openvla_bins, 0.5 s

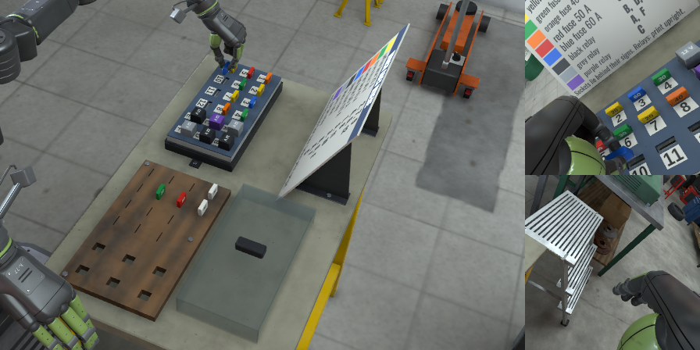R -286 203 951, -7 68 73, 89 37 -25, 96, tips 15 -12 123, 21 106 124, 4 106 125, -13 107 122, -28 104 102. L -87 -267 1676, -7 67 74, -94 -30 18, 0, tips 15 -37 124, 16 -56 125, 7 -44 64, -10 -42 57, -22 -41 51. Camera 1138, 7 -67 -73

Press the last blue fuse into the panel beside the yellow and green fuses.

128 128 128 128 128 128 255 128 128 128 128 128 128 128 128 128 128 128 128 128 128 128 127 130 128 128 128 128 1 128 128 128 128 128 128 128 128 128 128 128 128 128 128 128
